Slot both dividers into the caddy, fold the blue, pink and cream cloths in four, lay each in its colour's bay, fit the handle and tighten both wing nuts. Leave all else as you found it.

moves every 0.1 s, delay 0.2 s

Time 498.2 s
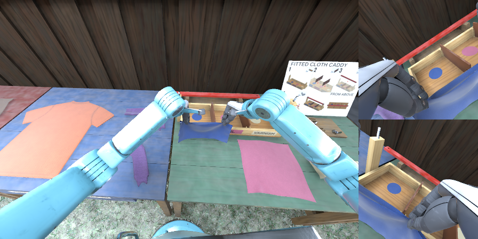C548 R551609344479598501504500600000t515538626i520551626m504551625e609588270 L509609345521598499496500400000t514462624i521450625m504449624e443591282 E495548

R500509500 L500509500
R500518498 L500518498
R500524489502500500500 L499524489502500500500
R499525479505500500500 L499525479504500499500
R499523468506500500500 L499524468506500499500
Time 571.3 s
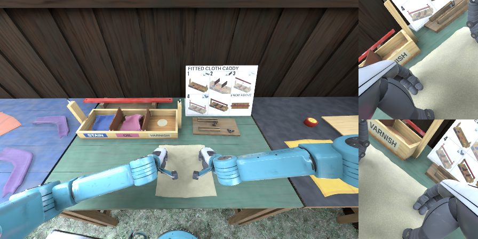C545 R527643317490599501500499600038t515520624i521573625m504574625e599566282 L484642317511599501500501400040t516480624i521426625m504425625e408603271 E508545

Ri500495500m500496500 Li500505500
Rt500504500i500495500m500496501 Lt500496500i500505500m500504500
Rt500504500i500495500m500497501 Lt500496500i500505500m500504500
Rt500504500i500495500m500496501 Lt500495500i500505500m500504501
Rt500504500i500495500m500496501 Lt500495500i500505500m500504501
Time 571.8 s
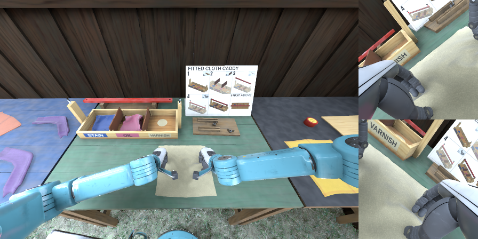C545 R527643317490599501500499600027t515525624i521566625m504568625e599566282 L484643317511599501500501400030t515477624i521434625m504430625e408603271 E508545

Rt500505500i500495500m500496501 Lt500495500i500505500m500504501
Rt500505500i500495500m500496501 Lt500495500i500505500m500504500
Rt500505500i500495500m500496501 Lt500495500i500505500m500504500
Rt500505500i500495500m500496500 Lt499495500i500505500m500504500
Rt500505500i500494500m500496500 Lt500494500i500506500m500504501
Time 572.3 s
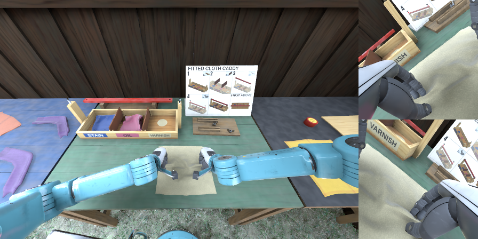C545 R527643317490599501500499600014t515531624i521558626m504561625e599566282 L484643317511599501500501400017t516471625i521441626m505436625e408603271 E508545

Rt500505500i500494500m500496501 Lt500494500i500506500m500504501
Rt499505500i500494499m500497501 Lt500494499i500506499m500504500
Rt499506500i500493499m500496501 Lt500493499i500506498m499505500
Rt500506499m500496500 Lm499505500
Rt500503499m500496500 Lt500498499i500504499
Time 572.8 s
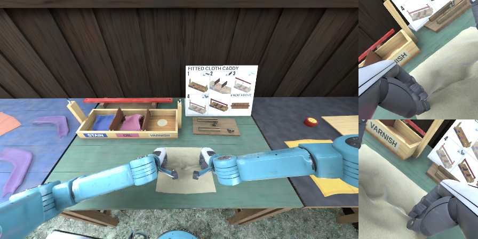C545 R527643317490599501500499600001t515537625i522551626m504555625e599566282 L484642317511599500500500400005t516465625i521449626m505442625e408603271 E508545

Ri499497499m500495500 Lm500505500
Lm500505500
Rt500505499i499497499m500501500 Lm500502500
Rt500510497i499494498m500500499 Lt500492498
Rt501515495i499491496m500498498 Lt501487497i499506498m501501499
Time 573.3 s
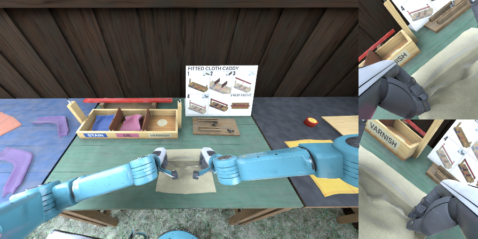C545 R527642317490599501500499600000t515535625i521550625m504550625e599566282 L484642317511599501500501400002t515467625i522452625m504448625e408603271 E508545

Rt501517494i499489495 Lt501483495i498508497m501503498
hold
Lt501484495i499509496m500504498
Rm500497499
hold
hold
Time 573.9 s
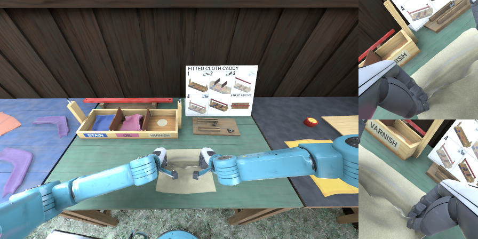C545 R527643316489599500500500600000t516538625i523550625m504551624e599566282 L484642317511599501500501400000t514465625i520452625m504448624e408603271 E508545

hold
R500494501499500502500e503493500 L500495501500500499500e497496504
R500484503499500504500e506488500 L500485503500500496500
R500472507500500506500e511483498 L500473507500500494500
R500466512500500507500e512480498 L500465512500500493500
R500465522500500505500e507477501 L500465522500500495500
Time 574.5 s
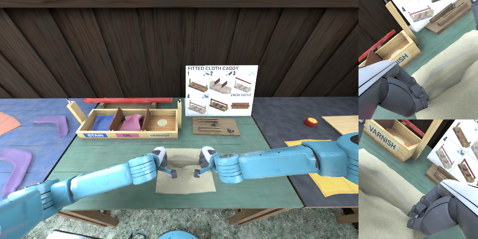C545 R527640317487599500500500600000t516538625i523550625m504550624e600563282 L484640317513599500500500400000t514458623i521454624m504450624e407601272 E508545

R500468532500500503500e499477505 L500468532
R500470538e495477507 L500470538500500499500
R500472540e492479508 L500472540i499505498
R500473539e489481509 L500473540
R500475537e489483508 L500475537
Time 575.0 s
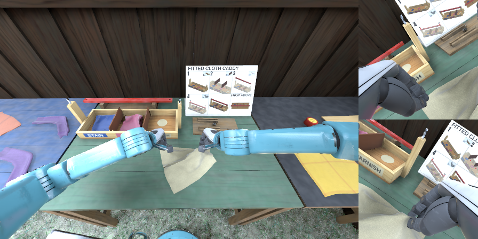C545 R527622330479598500500500600000t516538625i523549625m504550624e603552283 L484622330520598500500500400000t513458623i522453624m504450624e408595281 E508545

R500481529e491487506 L500480529t503498499i499501499m500499500
R500486520 L499486520t502501500i499499500m500499501
R500493510 L500494509t502501500m500499501
L500498503
L500500500t502500500
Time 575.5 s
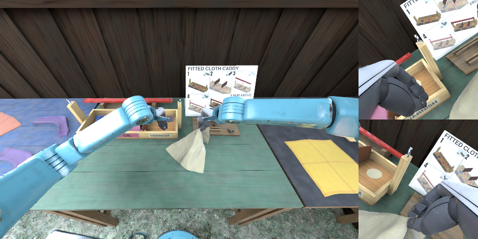C545 R527611347479598500500500600000t516538625i523549625m504550624e598544286 L484611347520598500500500400000t513458623i521451625m504449624e412588291 E508545

Li500501500
hold
hold
hold
hold
